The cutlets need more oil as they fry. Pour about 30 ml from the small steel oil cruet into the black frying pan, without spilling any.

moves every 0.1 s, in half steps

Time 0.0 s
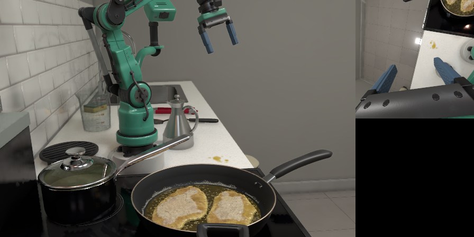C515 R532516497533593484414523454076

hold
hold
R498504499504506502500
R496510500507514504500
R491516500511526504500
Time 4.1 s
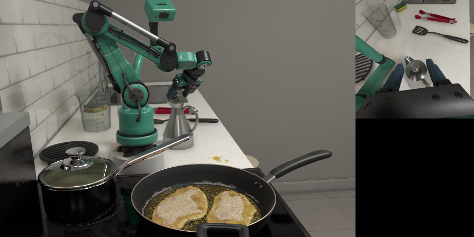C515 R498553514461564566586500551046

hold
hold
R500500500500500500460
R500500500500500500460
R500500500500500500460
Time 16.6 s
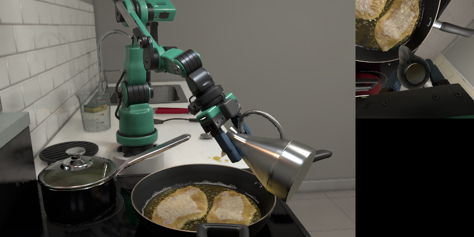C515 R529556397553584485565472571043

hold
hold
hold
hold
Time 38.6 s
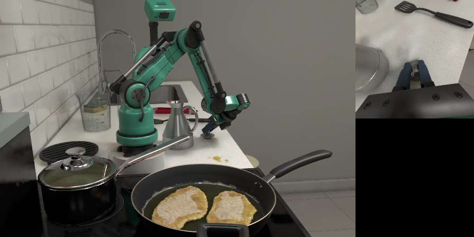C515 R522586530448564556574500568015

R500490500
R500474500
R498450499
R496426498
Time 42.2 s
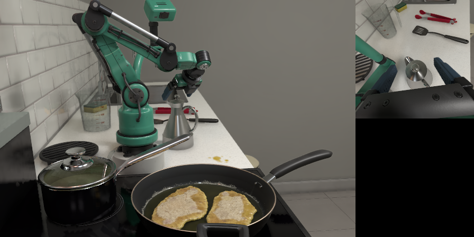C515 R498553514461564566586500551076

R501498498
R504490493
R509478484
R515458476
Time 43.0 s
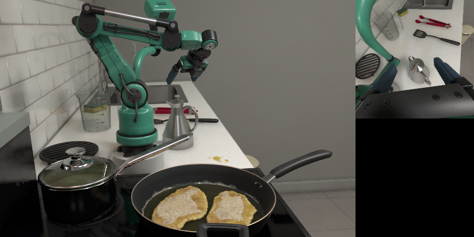C515 R502538507461565566586500551076

R505474491
hold
hold
R500500500
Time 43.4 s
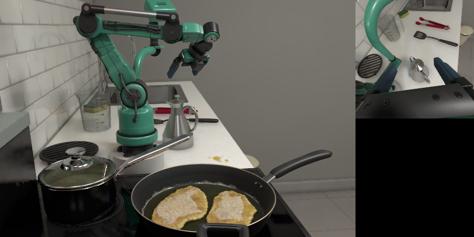C515 R502535505461564566586500551076

hold
hold
hold
hold
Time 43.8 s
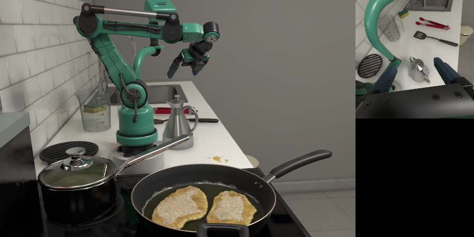C515 R502535505461564566586500551076

hold
hold
hold
hold
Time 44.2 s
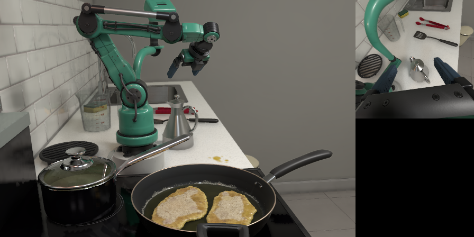C515 R502535505461564566586500551076

hold
hold
hold
hold
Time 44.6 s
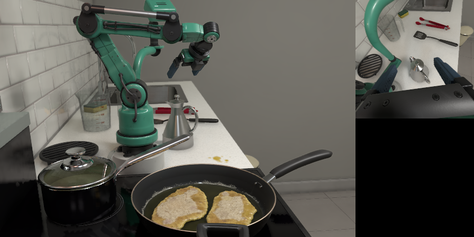C515 R502535505461564566586500551076

hold
hold
hold
hold
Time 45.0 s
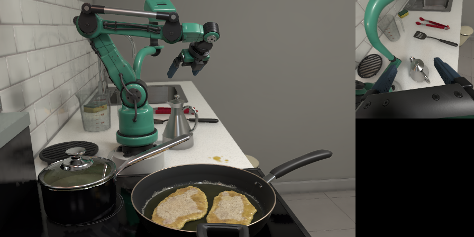C515 R502535505461564566586500551076

done
